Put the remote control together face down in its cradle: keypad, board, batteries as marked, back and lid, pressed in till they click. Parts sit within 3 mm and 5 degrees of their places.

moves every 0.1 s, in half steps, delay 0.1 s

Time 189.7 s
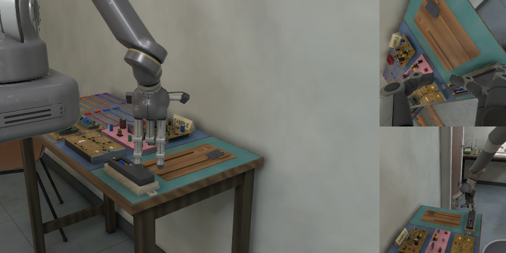C519 R479600527504586552502552414030t500471657i530621660m500524658r470622659e417462502

R572522537508458451500t500498501i500503497
R582538539501466455500i500504496
R587552544495472462500i500502498
R589562546492476468500
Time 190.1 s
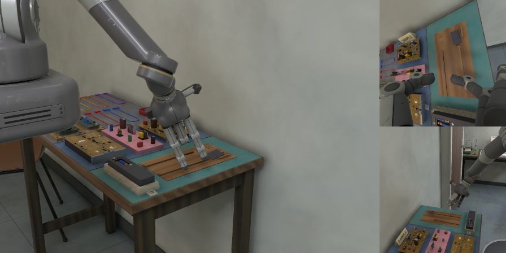C519 R495604536516578560549546426033t500471658i530623658m500527660r470623659e414481511

R583562543491480472500
R572554535491484476500
R552540525494488480500e498580508
R534528515496494487500e487574504
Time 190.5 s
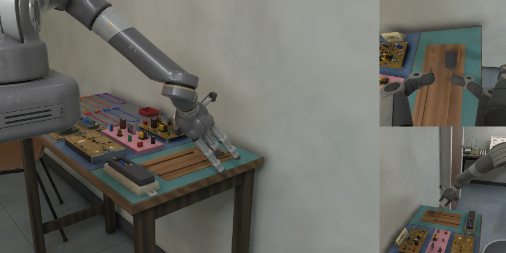C519 R513616545523578558569529434033t500471657i530625657m500527660r470623659e419502515

R517516507497498493500e490546500
R506506501e496520499
hold
hold
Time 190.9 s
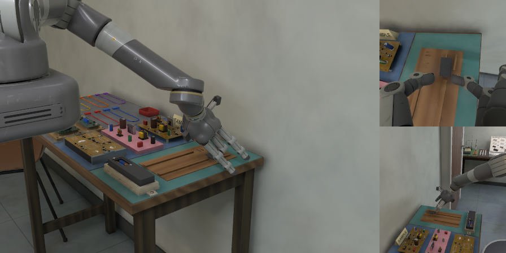C519 R518619548525578557573523436033t500471657i530625657m500527660r470623659e417512516

hold
hold
hold
R502506502495500503500
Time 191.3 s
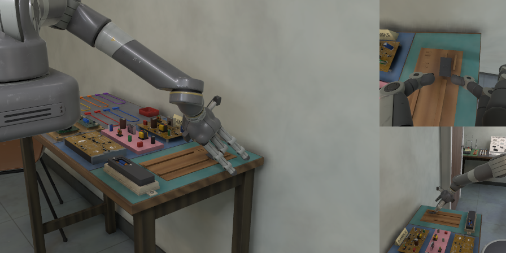C519 R518620548526578557573523436033t500471657i530625657m500527660r470623659e417512516

R505514507486500507500
R510522512477502512500
R513528515471502512500
R512528513473500511500
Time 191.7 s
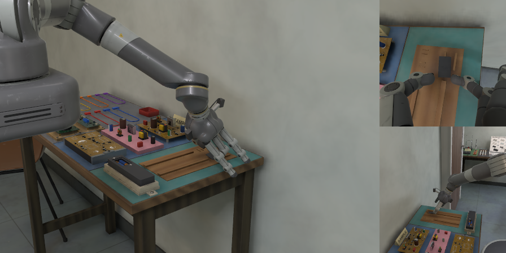C519 R519624549521586547571520432033t500471657i530625657m500527660r470623659e420512516

R507524507482500509500
R503516505489502504500
R500508500
R498506500
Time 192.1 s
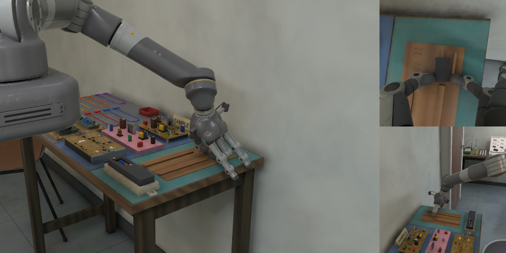C519 R521628551517592535570514430033t500471657i530625657m500527659r470623659e425514516

hold
R498504500
Rt500504500m500498501r500502498
Rt500505500m500497501
Rm500496501
